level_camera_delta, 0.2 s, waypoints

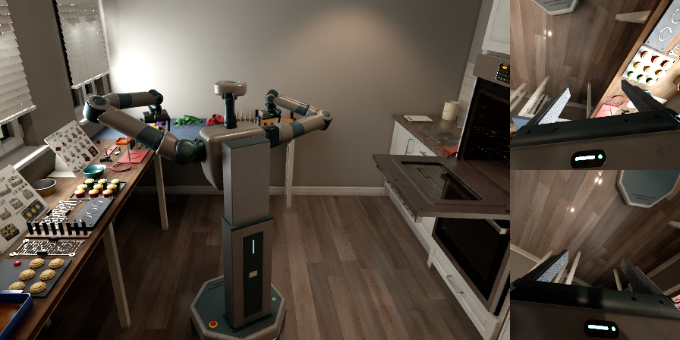R 81 776 2248, -10 98 18, -88 0 -48, 128. L -560 701 1959, -15 94 29, -88 1 -48, 126. Base. Camera 1057, 0 42 91, 100 -1 0

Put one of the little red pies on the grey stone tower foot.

R501500500500500501500 L501500500500500501500 B480551592
